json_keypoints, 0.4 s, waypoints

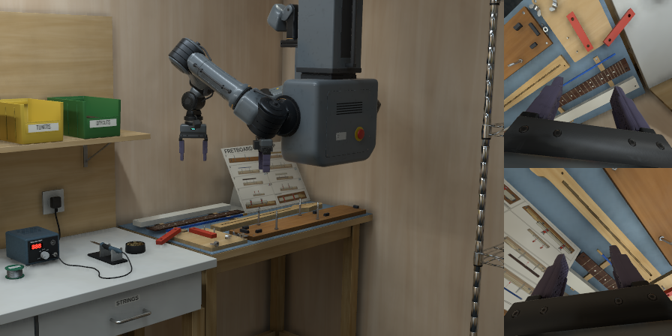R 543 -263 1105, 0 0 -100, -84 54 0, 64. L 515 140 1191, 0 0 -100, 68 73 0, 73. Base. Camera -1530 1867 1588, 70 -70 -16, -70 -71 1
{"right": {"points": [543.0, -262.2, 1224.6, 578.4, -285.2, 1104.7, 507.5, -240.1, 1104.6]}, "left": {"points": [515.4, 140.2, 1310.7, 547.0, 174.6, 1190.8, 483.7, 106.4, 1190.7]}, "base": [0.0, 0.0, 0.000]}

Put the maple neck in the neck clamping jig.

{"right": {"points": [515.9, -317.2, 1131.2, 557.6, -322.3, 1011.3, 474.2, -312.7, 1011.2]}, "left": {"points": [503.7, 69.0, 1216.0, 545.4, 90.1, 1096.1, 462.7, 47.6, 1095.9]}, "base": [-0.1, -0.2, 0.000]}
